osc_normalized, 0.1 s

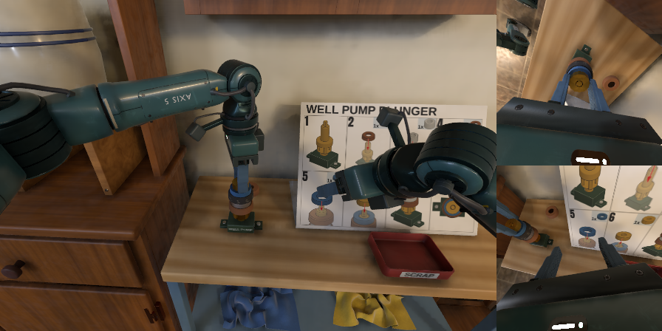R 483 -152 163, 66 25 -71, 35 -94 0, 70. L 527 45 138, 0 0 -100, 96 27 0, 35. Base. Camera 119 5 442, 84 5 -54, 6 -100 0

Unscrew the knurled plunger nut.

[0.000, 0.000, 0.000, 0.000, 0.000, 0.000, -0.27, 0.000, 0.000, 0.000, 0.000, 0.000, 0.000, 1.00, 0.000, 0.000, 0.000]
